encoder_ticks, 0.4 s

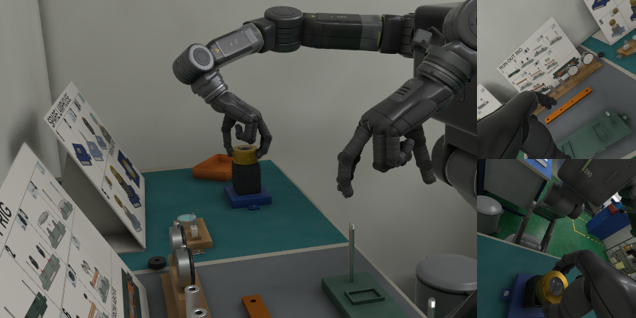R joints 98 19 -108 59 -45 98 59, 484 -114 114, 1 1 -100, -93 38 -1, 49, tips 16 15 125, 24 79 125, 6 79 125, -9 40 60, -21 40 55. L joints 22 69 11 116 69 -93 20, 411 431 215, 0 0 -100, -100 0 0, 96, tips 15 12 123, 23 -106 124, 6 -106 125, -10 -40 66, -21 -39 60. Torso joints 302. Base. Camera 746 1104 471, -19 -94 -29, -98 21 -4
3163,2261,824,2715,1536,3166,2723,49,16,15,125,24,79,125,6,79,125,-9,40,60,-21,40,55,2300,2830,2175,3364,2831,990,2275,96,15,12,123,23,-106,124,6,-106,125,-10,-40,66,-21,-39,60,302,0,0,2048

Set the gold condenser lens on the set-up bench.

3186,2141,779,2707,1336,3329,2229,34,16,32,122,23,68,124,6,69,123,-9,41,58,-21,41,52,2301,2830,2173,3366,2831,990,2277,96,15,12,123,23,-106,124,6,-106,125,-10,-41,67,-21,-39,59,302,0,0,2048
